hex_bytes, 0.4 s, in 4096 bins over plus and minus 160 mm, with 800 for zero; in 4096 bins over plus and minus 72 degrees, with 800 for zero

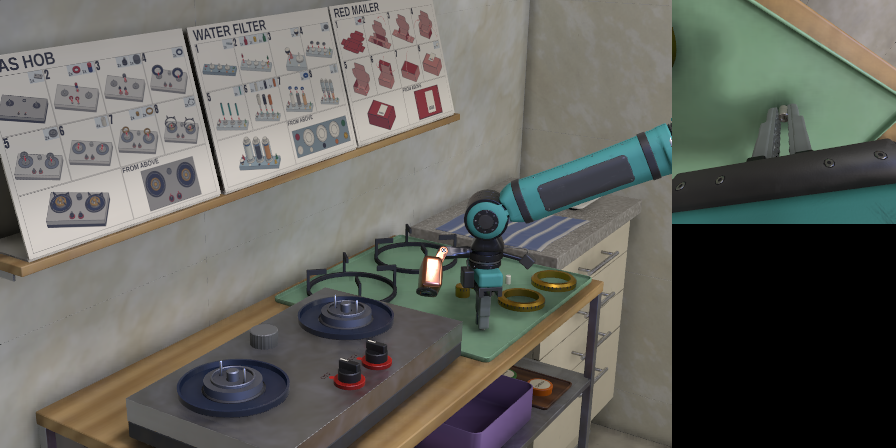R 292 807 1818, 0 100 0, 10 0 -100, 11. Camera 831, 0 31 95, 100 0 0

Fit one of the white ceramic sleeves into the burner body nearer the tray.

5D28F25F98017FF893FFF
